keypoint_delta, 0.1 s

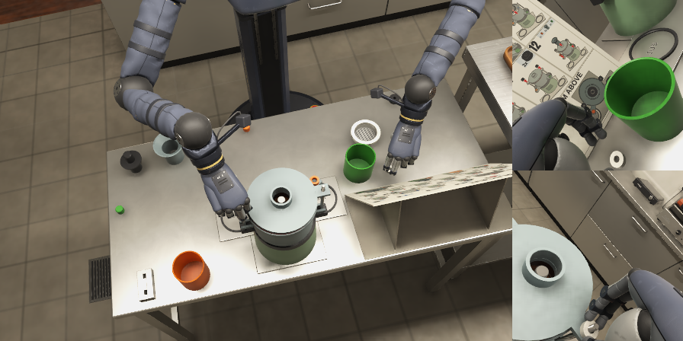R -125 923 403, 1 100 -2, 52 -2 -85, 13, tips 14 25 124, 23 54 125, 6 53 125, -10 43 56, -22 42 51. L 273 1125 616, 0 100 0, 34 -1 94, 34, tips 15 -22 125, 24 -71 125, 6 -71 125, -10 -40 66, -22 -39 59. Base. Camera 1178, -8 88 47, 100 9 0

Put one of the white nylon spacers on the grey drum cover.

R500501500507499488493499511t501507499i500496499m500497499r500499501l501500500 L500510500499500496502500504t500500500i500500500m500500500r500500500l500500499 B500500500
